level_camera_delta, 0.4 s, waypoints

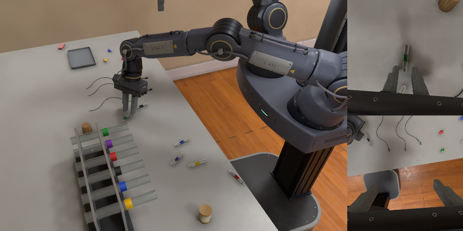R -60 370 1035, 0 100 0, -30 0 95, 110. L -158 669 786, -13 97 -23, -86 1 50, 24. Camera 696, 0 66 75, 100 -1 0

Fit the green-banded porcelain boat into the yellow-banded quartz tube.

R500500500500500500500 L499512497500500500483
